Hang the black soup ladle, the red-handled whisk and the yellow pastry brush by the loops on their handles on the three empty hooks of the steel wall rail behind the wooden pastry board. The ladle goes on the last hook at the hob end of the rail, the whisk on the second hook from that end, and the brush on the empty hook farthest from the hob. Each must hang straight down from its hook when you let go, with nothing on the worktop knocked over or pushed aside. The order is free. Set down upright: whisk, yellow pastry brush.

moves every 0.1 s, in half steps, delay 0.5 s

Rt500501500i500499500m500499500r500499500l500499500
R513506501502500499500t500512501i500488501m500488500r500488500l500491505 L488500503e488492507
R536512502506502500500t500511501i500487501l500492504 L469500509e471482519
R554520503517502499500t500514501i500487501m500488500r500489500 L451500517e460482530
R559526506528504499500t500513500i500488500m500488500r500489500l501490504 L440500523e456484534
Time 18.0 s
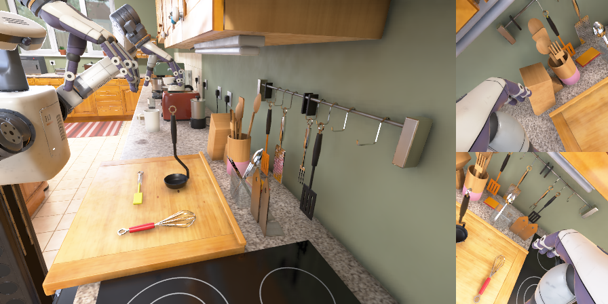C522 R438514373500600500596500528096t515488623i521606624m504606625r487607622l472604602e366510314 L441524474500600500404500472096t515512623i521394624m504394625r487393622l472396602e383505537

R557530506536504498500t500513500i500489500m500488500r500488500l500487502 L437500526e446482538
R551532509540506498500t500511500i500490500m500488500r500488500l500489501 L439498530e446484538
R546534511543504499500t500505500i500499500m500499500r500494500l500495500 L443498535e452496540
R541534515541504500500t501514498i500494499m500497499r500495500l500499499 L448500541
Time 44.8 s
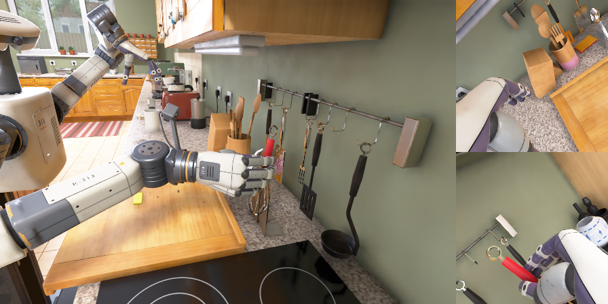C522 R523548361586510551552488415009t515532625i520557625m504556625r487551621l472553609e410565309 L421524479500600500404500472096t515512623i521394624m504394625r487393622l472396602e365503544

R527500508
R510498502
hold
hold
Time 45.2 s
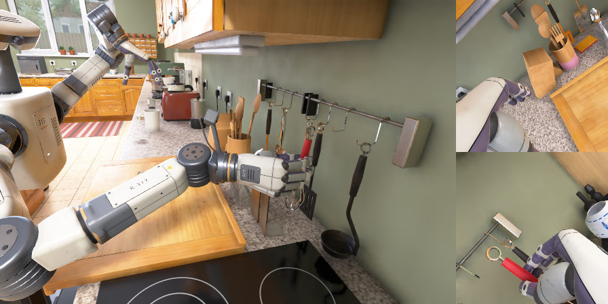C522 R542549365588503547548494412009t515532625i520557625m504556625r487551621l472553609e421573322 L421524479500600500404500472096t515512623i521394624m504394625r487393622l472396602e365503544

hold
R503500512
R506502526
R511504537501498497500
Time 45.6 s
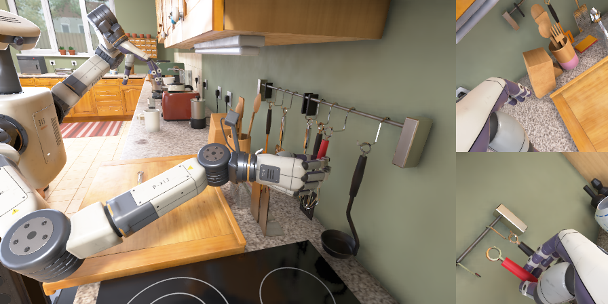C522 R549549367588503547547494412009t515532625i520557625m504556625r487551621l472553609e427575329 L421524479500600500404500472096t515512623i521394624m504394625r487393622l472396602e365503544

R517504536
R521502528500498496500
R524502520500498496500
R521504513e512510529
R518502507t500518494m500497499e511508526
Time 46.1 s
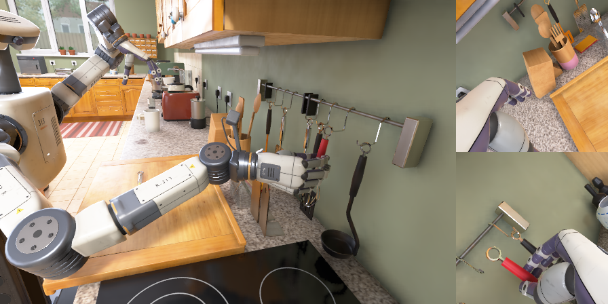C522 R550550371588503548548493412009t515532625i520557625m504556625r487551621l472553609e428576332 L421524479500600500404500472096t515512623i521394624m504394625r487393622l472396602e365503544

R515504505e509506520
R515502505
R515502505
R515502505
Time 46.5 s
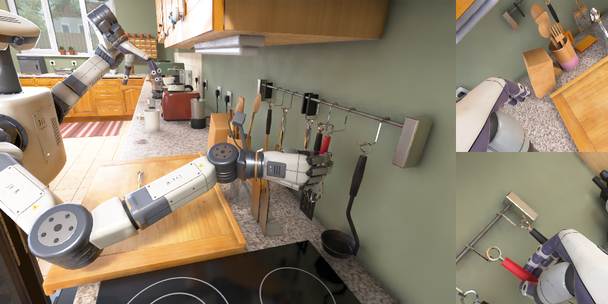C522 R554550376587500549548493413009t515532625i520557625m504556625r487551621l472553609e431577337 L421524479500600500404500472096t515512623i521394624m504394625r487393622l472396602e365503544

R515506505
R512508503
R510510502
R504512500
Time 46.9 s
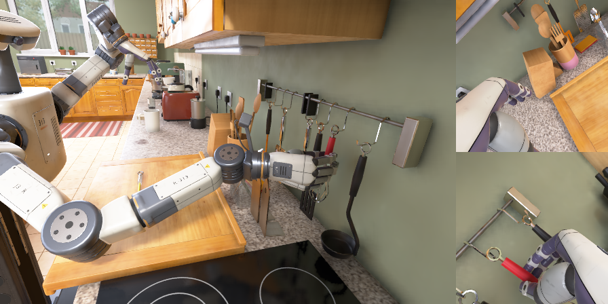C522 R557551377587500549549493413009t515532625i520557625m503556625r487551621l472553609e433578342 L421524479500600500404500472096t515512623i521394624m504394625r487393622l472396602e365503544

R503510501
R500504500
hold
hold
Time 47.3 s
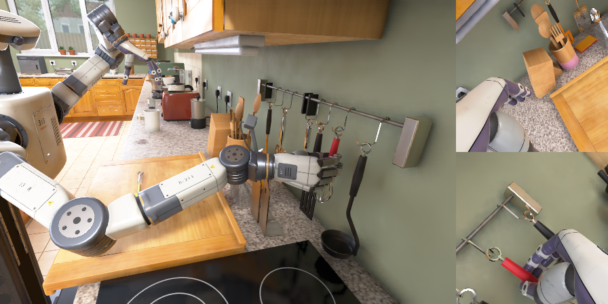C522 R560552378587500549549492413009t515532625i520557625m503556625r487551621l472553609e434578345 L421524479500600500404500472096t515512623i521394624m504394625r487393622l472396602e365503544

Rt500509497i500494498m500499499r500499500
R497500499t500501500i500499500m500499500r500499500
Rt500498500i500502500m500502500r500502500l500502500
R495500498t500496500i500504500m500504500r500504500l500505500
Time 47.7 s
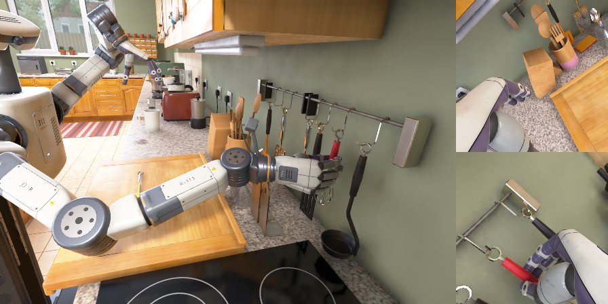C522 R561554378587500549549493413009t515532625i520557625m503556625r487551621l472553609e434579346 L421524479500600500404500472096t515512623i521394624m504394625r487393622l472396602e365503544

R482500493t500492499i500510499m500508499r500515500l500516500
R465500484t500482499i500521499m500521500r500526501l499524501
R440498476t500487499i500518500r500521500l499518501
R418492471499500503500i501511500l500513500
R406488479491498515500t500499500r500504499l501506499
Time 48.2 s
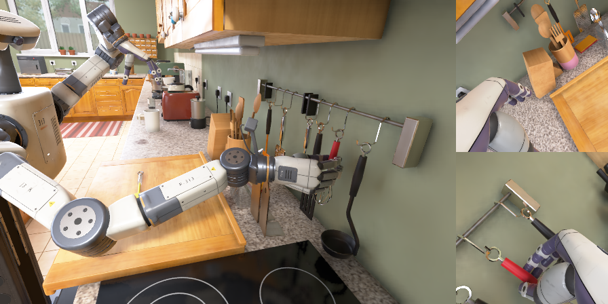C522 R560554377587500549548493413014t515529625i520559626m503558625r487553622l472554609e434579345 L421524479500600500404500472096t515512623i521394624m504394625r487393622l472396602e365503544

R407486490484496524500
R416490503478492531500
R428494509475490534500m501500500r500501500e476448447
R436494514474490535500e484448461
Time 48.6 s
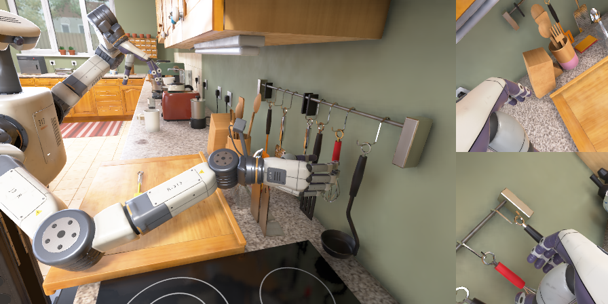C522 R549553373588501548548493413048t515515624i520578625m503578625r487577622l471577610e427582335 L421524479500600500404500472096t515512623i521394624m504394625r487393622l472396602e365503544

R435494516474488535500
R433496522475486534500
R429496523475486532500
R429498528476484532500
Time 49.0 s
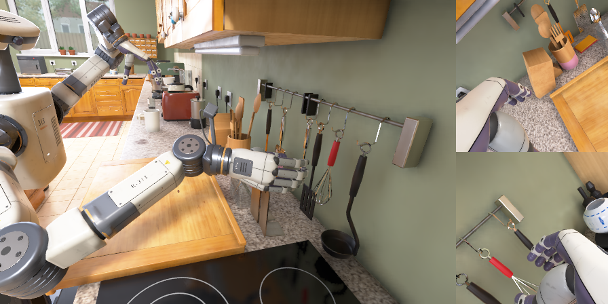C522 R532552373583523550553491416049t515515625i521579625m504579625r487578622l472581609e420575321 L421524479500600500404500472096t515512623i521394624m504394625r487393622l472396602e365503544

R427498533476482532500
R425500538476480530500
R422502542476478530500
R420504547475476528500e512476508
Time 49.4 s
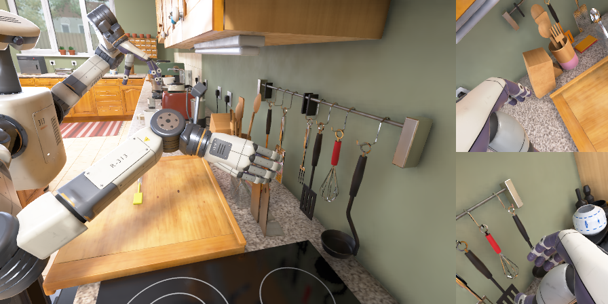C522 R518552376571550550562490422049t515515625i521579625m504579625r487579622l472581609e418567317 L421524479500600500404500472096t515512623i521394624m504394625r487393622l472396602e365503544

R419506549477476527500
R417510555476474525500
R416514557478472525500
R415516560479470522500
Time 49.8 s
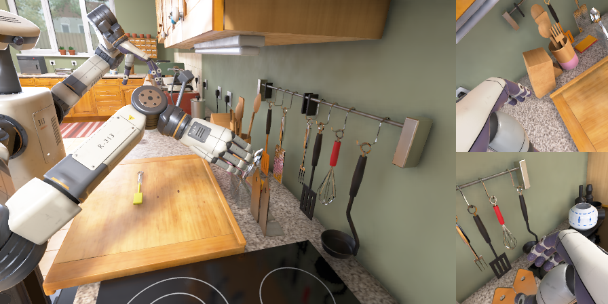C522 R503553383552571548573492432049t515515625i521579625m504579625r487579622l472581609e419563317 L421524479500600500404500472096t515512623i521394624m504394625r487393622l472396602e365503544

R414518563478468520500
R414520564479466517500e525482528
R415522566478466516500e521458524
R414528564479466513500e517452521
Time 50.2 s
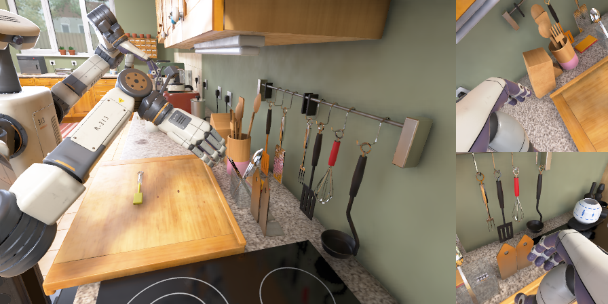C522 R487555392534584543583495445049t515515625i521579625m504579625r487579622l472581609e422560319 L421524479500600500404500472096t515512623i521394624m504394625r487393622l472396602e365503544

R416530564481464510500e518456523 Le499498498
R418536563482462510500e517464525
R424538562483462507500e520466531
R429542558482462503500
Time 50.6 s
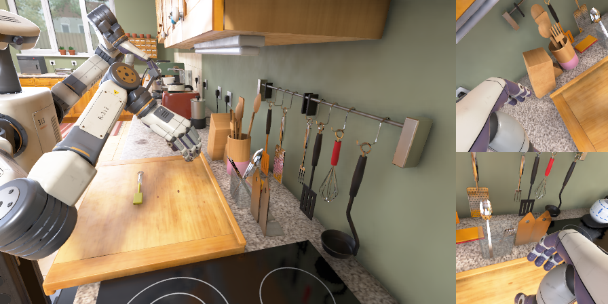C522 R467560406512594533595500467049t515515625i521579625m504579625r487579622l472581609e427555325 L421524479500600500404500472096t515512623i521394624m504394625r487393622l472396602e365503544

R434544554482462499500
R436550549483462496500
R441554545485462495500
R445566539487470495500
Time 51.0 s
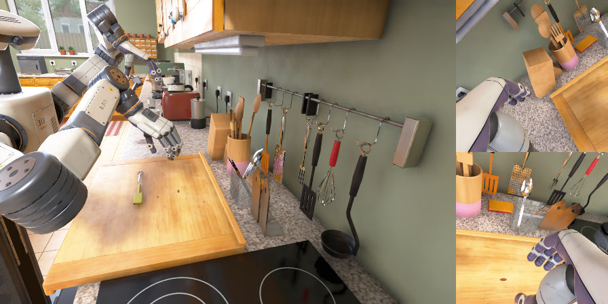C522 R452566416500597523599502489049t515515625i521579625m504579625r487579622l472581609e430549329 L421524479500600500404500472096t515512623i521394624m504394625r487393622l472396602e365503544

R450574532490478496500
R463568520495488498500
R478552509
R490530502
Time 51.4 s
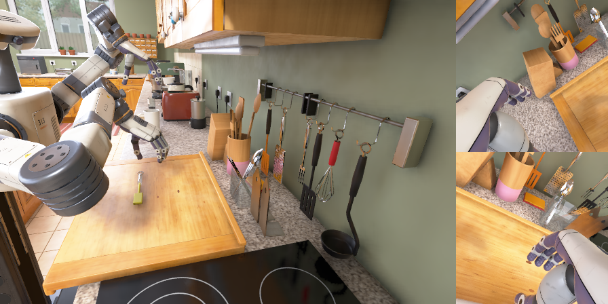C522 R437577427497600509598501517049t515515625i521579625m504579625r487579622l472581609e436548340 L421524479500600500404500472096t515512623i521394624m504394625r487393622l472396602e365503544

hold
hold
hold
hold
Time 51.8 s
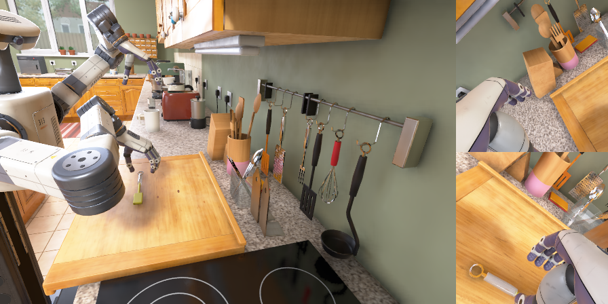C522 R429590432499600504596500528049t515515625i521579625m504579625r487579622l472581609e439554347 L421524479500600500404500472096t515512623i521394624m504394625r487393622l472396602e365503544

hold
hold
hold
hold
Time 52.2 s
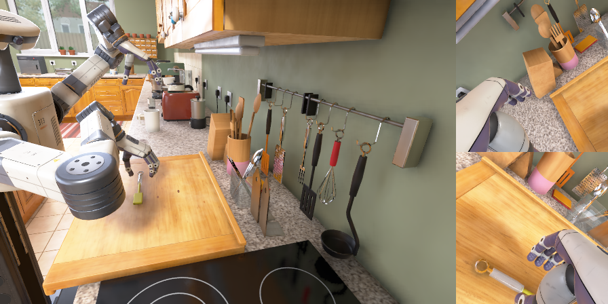C522 R429591432498600504596500528049t515515625i521579625m504579625r487579622l472581609e439556347 L421524479500600500404500472096t515512623i521394624m504394625r487393622l472396602e365503544

hold
hold
hold
hold
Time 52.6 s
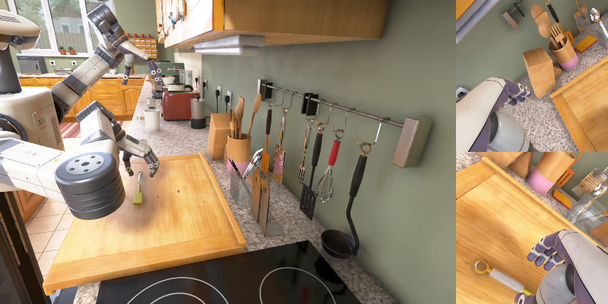C522 R429591431498600504596500528049t515515625i521579625m504579625r487579622l472581609e439555347 L421524479500600500404500472096t515512623i521394624m504394625r487393622l472396602e365503544

hold
hold
hold
hold
